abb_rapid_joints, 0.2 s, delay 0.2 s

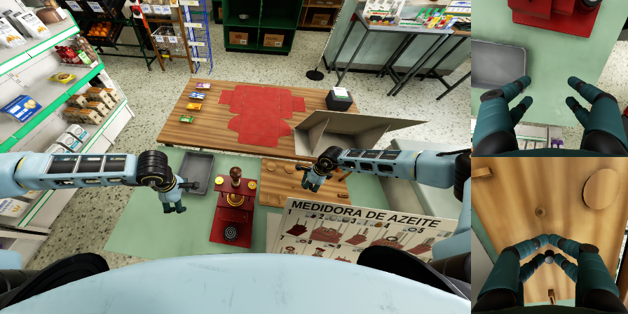R joints 79 59 -125 92 -100 46 -122, 413 -344 47, 0 0 -100, 95 -33 0, 0, tips 18 -7 128, 19 5 128, -19 14 131, -19 -15 131. L joints 87 61 -116 135 -113 71 -103, 311 191 179, 0 0 -100, -100 1 0, 54, tips 18 35 131, 19 -35 132, -19 -36 132, -19 35 131. Torso joints 801. Base. Camera 124 -2 729, 55 -1 -84, -2 -100 0
T_ROB_R: MoveAbsJ [78.7,58.8,-124.6,92.0,-99.9,46.3,-122.0], vmax, fine, tool0;
T_ROB_R: g_MoveTo 0.0;
T_ROB_R: Set_thumb [18.4,-7.0,128.4];
T_ROB_R: Set_index [18.6,5.1,127.6];
T_ROB_R: Set_middle [-18.6,13.9,130.9];
T_ROB_R: Set_ring [-18.6,-14.6,130.8];
T_ROB_L: MoveAbsJ [86.9,61.2,-116.2,135.1,-112.5,71.1,-102.6], vmax, fine, tool0;
T_ROB_L: g_MoveTo 53.8;
T_ROB_L: Set_thumb [18.3,34.6,131.1];
T_ROB_L: Set_index [18.6,-35.3,131.6];
T_ROB_L: Set_middle [-18.6,-35.6,131.5];
T_ROB_L: Set_ring [-18.6,35.0,131.4];
Set_torso [801.4];
Set_base [0.0,0.0,0.0];

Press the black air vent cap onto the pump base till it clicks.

T_ROB_R: MoveAbsJ [86.1,64.3,-119.4,109.6,-104.0,59.9,-119.6], vmax, fine, tool0;
T_ROB_R: Set_thumb [18.4,-2.6,127.3];
T_ROB_R: Set_index [18.6,-1.2,124.6];
T_ROB_R: Set_middle [-18.6,-1.9,124.3];
T_ROB_R: Set_ring [-18.6,1.3,124.1];
T_ROB_L: MoveAbsJ [85.2,61.5,-114.5,134.9,-112.7,71.8,-87.3], vmax, fine, tool0;
T_ROB_L: g_MoveTo 53.6;
T_ROB_L: Set_index [18.6,-35.2,131.7];
T_ROB_L: Set_middle [-18.6,-35.5,131.6];
T_ROB_L: Set_ring [-18.6,35.0,131.5];
Set_torso [802.5];
Set_base [-0.1,-0.2,0.0];
